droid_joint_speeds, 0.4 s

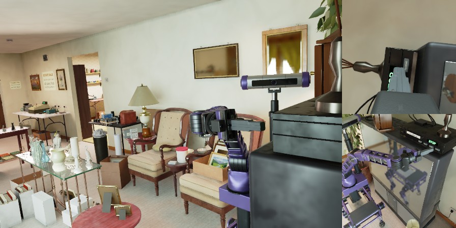R joints -20 37 4 48 91 53 1, 625 457 1445, 23 97 9, 3 9 -100, 0. Torso joints 113. Camera 1203 785 1593, -66 -73 -16, -73 68 -8

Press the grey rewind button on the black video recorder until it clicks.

[-0.01, 0.01, 0.01, -0.01, 0.01, -0.01, -0.01, 0.99, 0.000]
